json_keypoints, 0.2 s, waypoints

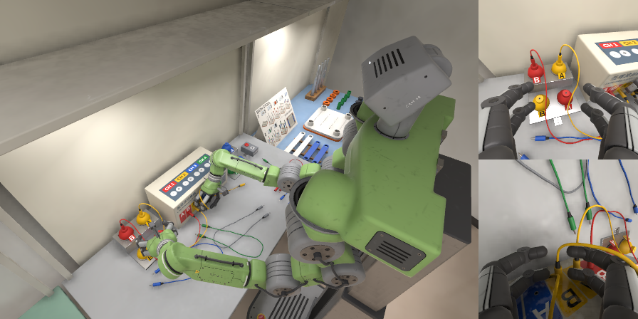R 554 61 42, 0 49 -87, 3 87 49, 26, tips 19 -22 131, 18 20 130, -18 21 130, -18 -21 130. L 559 319 162, 79 -23 -58, -26 -97 2, 77, tips 18 47 147, 18 -46 147, -18 -46 147, -18 47 147. Base. Camera 60 535 977, 41 -61 -68, -82 -58 3
{"right": {"points": [554.2, 2.2, 146.5, 553.4, 41.0, 30.7, 554.8, 80.8, 53.1], "thumb": [18.6, -22.2, 131.0], "index": [18.4, 19.5, 130.1], "middle": [-18.4, 20.8, 129.8], "ring": [-18.4, -20.8, 130.0]}, "left": {"points": [465.1, 346.3, 231.4, 546.7, 272.4, 163.4, 571.9, 365.9, 161.1], "thumb": [18.3, 46.5, 146.7], "index": [18.4, -46.3, 146.9], "middle": [-18.4, -46.1, 146.7], "ring": [-18.4, 46.8, 146.6]}, "base": [0.0, 0.0, 0.000]}

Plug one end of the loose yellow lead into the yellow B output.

{"right": {"points": [550.3, -0.4, 151.3, 549.3, 34.1, 33.0, 550.9, 82.5, 60.2], "thumb": [18.6, -25.2, 130.9], "index": [18.4, 25.6, 130.5], "middle": [-18.4, 25.6, 130.2], "ring": [-18.4, -25.6, 130.4]}, "left": {"points": [464.9, 346.2, 231.5, 546.5, 272.2, 163.5, 571.8, 366.0, 161.2], "thumb": [18.3, 47.2, 146.0], "index": [18.4, -46.5, 147.0], "middle": [-18.4, -46.0, 146.7], "ring": [-18.4, 46.8, 146.5]}, "base": [0.2, 0.0, 0.000]}
